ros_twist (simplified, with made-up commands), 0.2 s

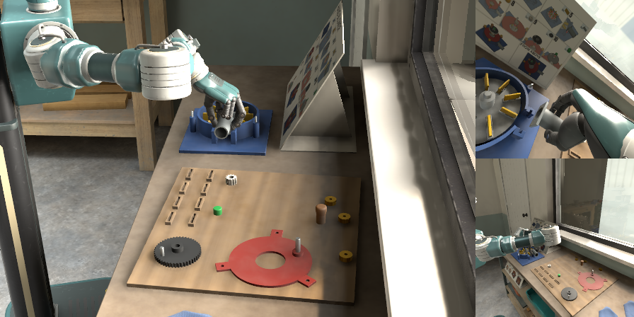R 450 -134 88, 1 1 -100, 93 -37 1, 29, tips 15 23 124, 24 67 125, 7 68 125, -10 43 56, -22 42 51. Base. Camera 152 -1812 906, 17 86 -47, 98 -21 -3

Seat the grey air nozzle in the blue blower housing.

twist: {linear: {x: -0.021, y: 0.040, z: -0.027}, angular: {x: 0.01, y: 0.00, z: 0.25}}
gripper: {position: 0.014}
thumb: {thumb_x: 0.000, thumb_y: 0.000, thumb_z: 0.000}
index: {index_x: 0.000, index_y: 0.000, index_z: 0.000}
middle: {middle_x: 0.000, middle_y: 0.000, middle_z: 0.000}
ring: {ring_x: 0.000, ring_y: 0.000, ring_z: 0.000}
little: {little_x: 0.000, little_y: 0.000, little_z: 0.000}
cmd_vel: {linear: {x: 0.000, y: 0.000}, angular: {z: 0.00}}
